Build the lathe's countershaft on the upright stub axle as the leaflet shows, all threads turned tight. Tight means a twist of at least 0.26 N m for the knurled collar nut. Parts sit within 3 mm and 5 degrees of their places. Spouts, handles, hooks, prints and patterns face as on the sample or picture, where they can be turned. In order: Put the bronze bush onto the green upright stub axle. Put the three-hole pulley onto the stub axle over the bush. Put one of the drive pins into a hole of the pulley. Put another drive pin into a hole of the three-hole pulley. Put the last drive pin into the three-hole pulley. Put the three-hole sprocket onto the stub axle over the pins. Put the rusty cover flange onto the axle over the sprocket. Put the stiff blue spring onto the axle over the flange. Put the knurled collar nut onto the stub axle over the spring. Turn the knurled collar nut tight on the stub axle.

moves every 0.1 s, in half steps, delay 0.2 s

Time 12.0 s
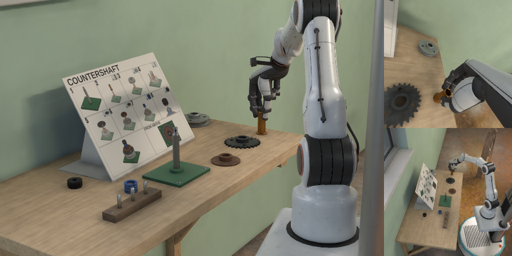C517 R555642751500600499464501593018t521547676i534586678m509587678r486557593l470556584e575543624

Rt502521493i498489496m499490496r500500496l501501496
Rr500501496
R499490497r500501496l500501497
R498478495r500501496l500501497
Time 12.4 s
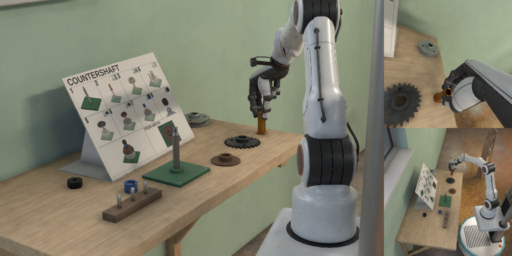C517 R555642751499600499464501593015t521549676i534585678m509586678r486557587l470557578e575543624

R490462486
R478454471r500501497l500501497
R461448450
R448446432r499502498l500501498
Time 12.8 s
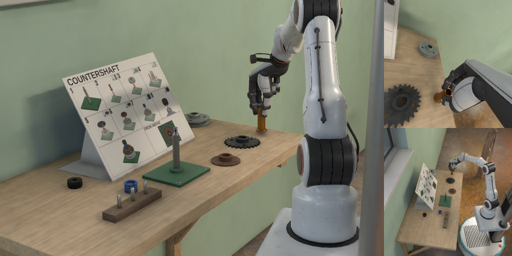C517 R554637749499600499464501593015t521549676i534585678m508586678r486558583l469558575e574540620

R444450425
R441454422
R438458418r500502499
R438460418497500501500
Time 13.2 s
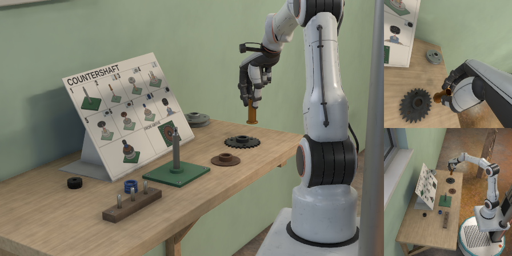C517 R545628737500600500465500594015t521549676i534585678m508586678r486560580l469559572e573535608

R437462416
R438464418
R438466418
R438466418
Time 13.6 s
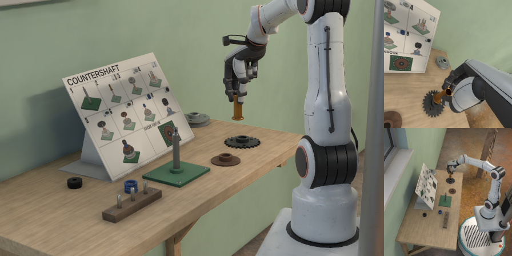C517 R532619719499600500465500594015t521549676i534585678m508586678r486561580l469559572e573532592

R435466415
R436466418
R436468418
R438470418
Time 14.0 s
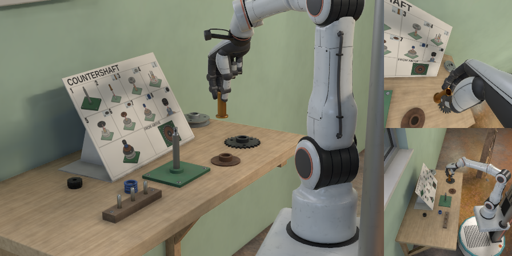C517 R517611699500600500465500594015t521549676i534585678m508586678r486561580l469559572e578531576

R436472418
R436474418
R435476415
R435480415
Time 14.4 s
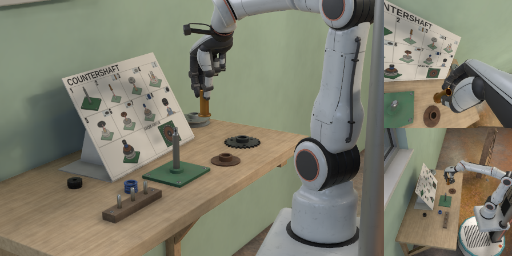C517 R504605681500600500465500594015t521549676i534585678m508586678r486561580l469559572e584532570

R438490423
R446498432
R465510456
R481516476
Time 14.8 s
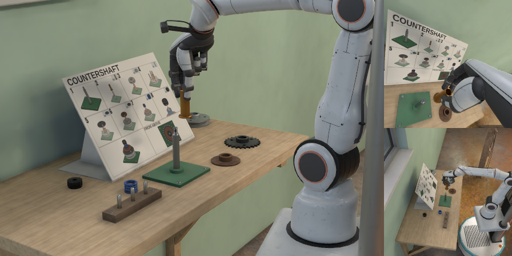C517 R491602664500600500465500594015t521549676i534585678m508586678r486561580l469559572e589532570

R494512492
R499504497497498501500
hold
hold
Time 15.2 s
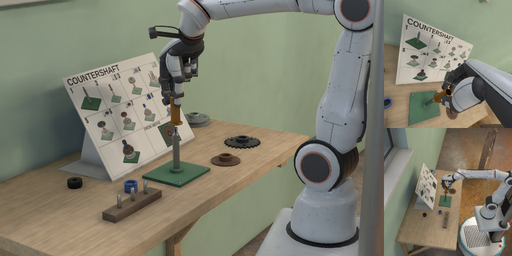C517 R487604659500600499465501594015t521549676i534585678m508586678r486561580l469559572e589532571

hold
hold
R499498502
hold
R501498503
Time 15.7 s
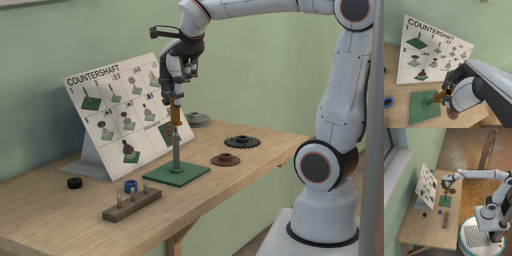C517 R487605659500600499464501593015t521549676i534585678m508586678r486561580l469559572e589532571

hold
hold
hold
R503510499501500503500
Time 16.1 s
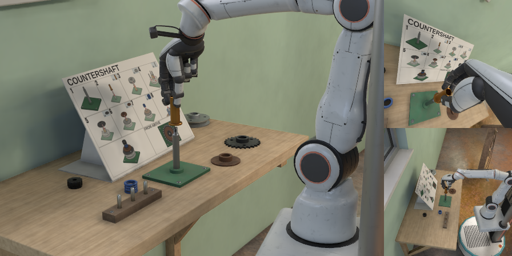C517 R487605659500600499464501593015t521549676i534585678m508586678r486561580l469559572e588532571

R503522497
R503536497501500503500t502520494m500490496
R501548498
R500552500
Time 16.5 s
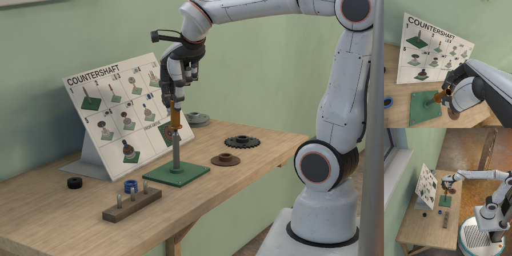C517 R487609659499600499464500593015t521549676i534585678m508586678r486561580l469559572e589532570

R500552500
R502552501
R502552501
R502550501
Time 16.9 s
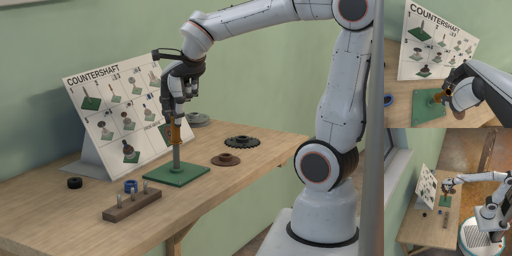C517 R487620659499600499464500593015t521549676i534585678m508586678r486561580l469559572e588532571

R501552498
R501548498
R502542501
R502530501
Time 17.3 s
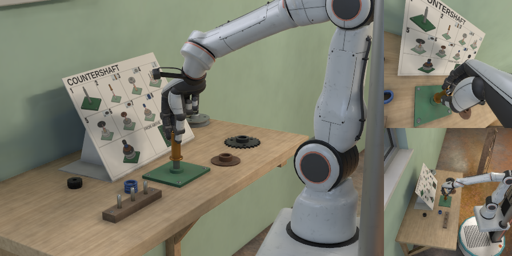C517 R487631659498600500464500593015t521549676i534585678m508586678r486561580l469559572e585532573

R500518500
hold
R503502499
R503502499
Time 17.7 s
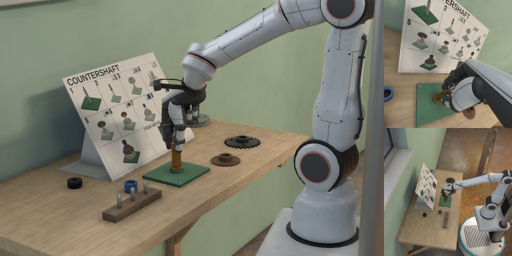C517 R487637659498600500464500593015t521549676i534585678m508586678r486561580l469559572e583531575

hold
Rt501515495i498492497m500492497
Rt500505499i499497499m500497499
R500500500t500499500i500501500m500501500
R500498500t500499500i500501500
R502496501t500499500i500502500m500502500
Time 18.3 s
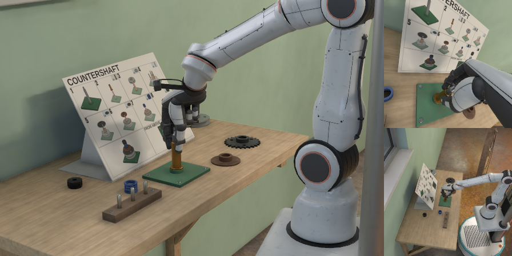C517 R488637659498600500464499593016t521548677i534585678m508587678r486561580l469559572e583531575

R502488501t500498500i500502500m500502500
R500474500i500502500m500502500
R500446500t500492500i500507500m500507500r500499502l500499502
R503424503t500487500i500512500m500512500r500500505l501497507
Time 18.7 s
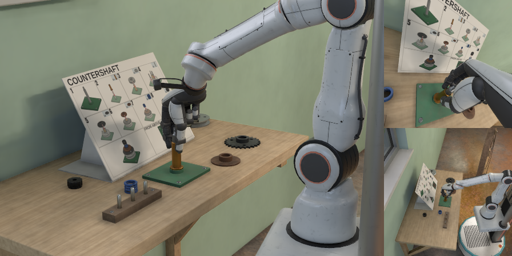C517 R488636659498600500465500593021t521546677i534588678m508589678r486561580l469559572e583531575

R510422525t500483500i500516500m500516500r500499507l501498505
R517434553t501483500i500517500m500517500r500499504l502497505
R524458581t501483500i499517500m500517500r500496506l501498504
R531484596t500483500i499516500m500517500r500497505l501498504
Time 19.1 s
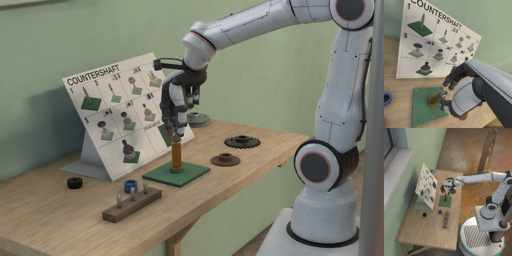C517 R488622661498600500465499593047t521533677i534601678m508602678r486560585l469557578e587532572

R534500606501502498500t500483500i500516500m500517500r500498505
R533508603t500483500i500516500m500517500r500500503l500500502
R532512601t500485500i500514500m500513500l500501502
R531512603m500506500
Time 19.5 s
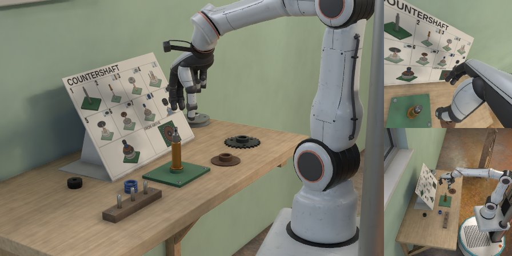C517 R494617680499600498464501593092t521510677i534623678m509625678r486557591l470554582e579531576

R527514603r500500501
R524514604
R521514603503500499500
R517514606
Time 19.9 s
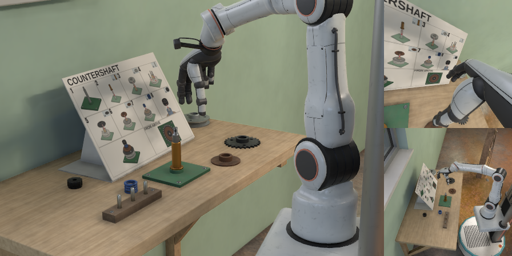C517 R500620705499600498464502593120t521495677i534637678m509637678r486557594l470555584e568532593

R511514606
R507514605
R504514608
R501514604
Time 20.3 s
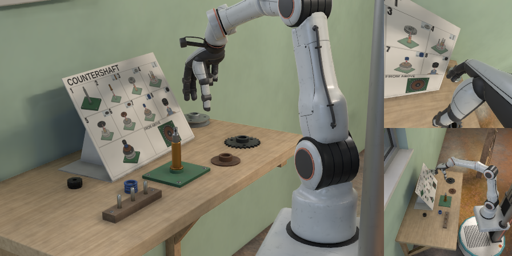C517 R503623728499600497464502593120t521495677i534637678m509637678r486557594l470555584e562538611

R495514604
R492514605
R490520605
R490524600
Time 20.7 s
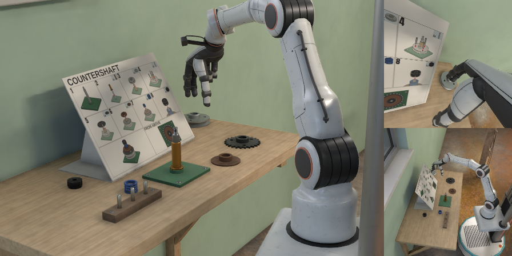C517 R502626752499600497464502593120t521495677i534637678m509637678r486557594l470555584e556549631

R491532590
R491536578
R492546565
R493562555503500499500
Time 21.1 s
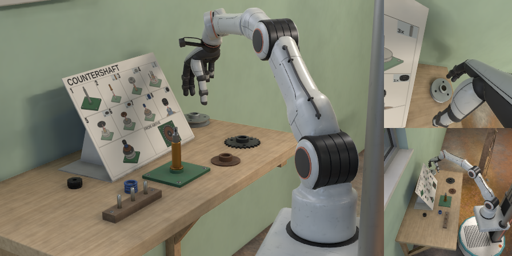C517 R500631771499600497464502593120t521495677i534637678m509637678r486557594l470555584e553564646

R495562538
R498546518
R499520504
R498506499
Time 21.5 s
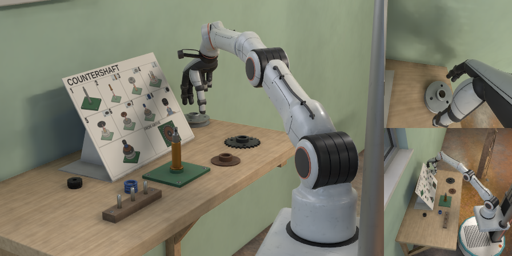C517 R499645783500600497464503593120t521495677i534637678m509637678r486557594l470555584e550585658

hold
hold
hold
hold
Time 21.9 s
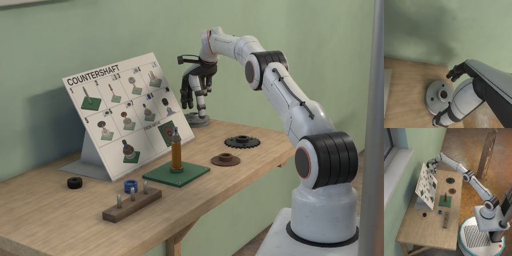C517 R499647784500600498464502593120t521495677i534637678m509637678r486557594l470555584e549585658

hold
R502496494
hold
R501494496
hold
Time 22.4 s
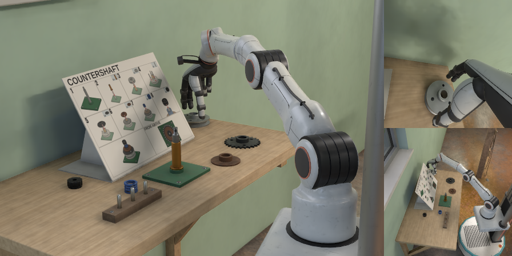C517 R499647783500600498464502593120t521495677i534637678m509637678r486557594l470555584e550584657

hold
R501508498
R501518498
R501530498
R501530498
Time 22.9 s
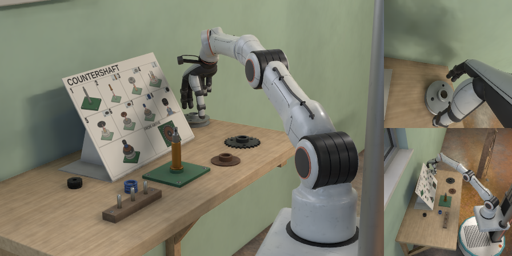C517 R499648783500600498464502593120t521495677i534637678m509637678r486557594l470555584e550584657

R501524498
R501512498
hold
hold
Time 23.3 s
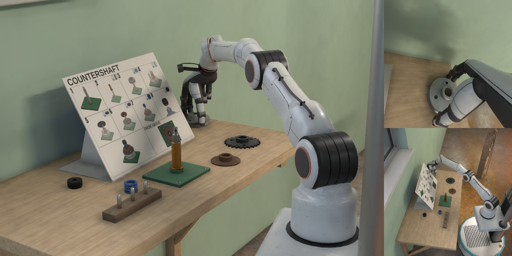C517 R498654783500600498464502593120t521495677i534637678m509637678r486557594l470555584e549584657

hold
R501500496t500504500i500495500m500495500
Rt500510500i500490500m500489500
Rt500510500i500489500m500488500
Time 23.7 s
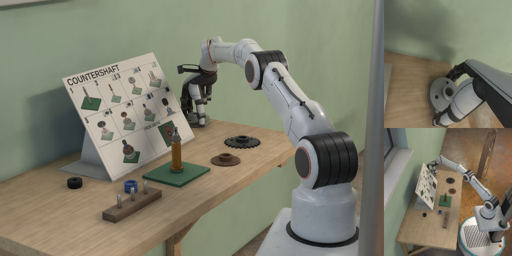C517 R498655783500600498464502593118t521497677i534636678m509636678r486557594l470555584e549584657

Rt500509500i500496500m500495500
Rt500498500i500501500m500499500
Rt500511500i500495500m500494499r500501498l501501498
Rt501525500i499487501m500487499r500500496l501501496
Rt502536498i499482500m500482498r500500496
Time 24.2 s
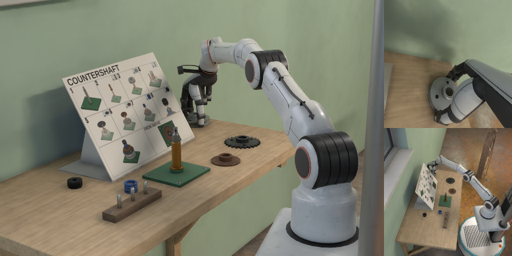C517 R498655783500600498464502593102t521504677i534628678m509628678r486557593l470555584e549584657

Rr500500496l501501496
R501488498t501536497i499482499m500481497r500500496l501501497
R501476496r500500496l501501497
R503454492r500501496l500501497
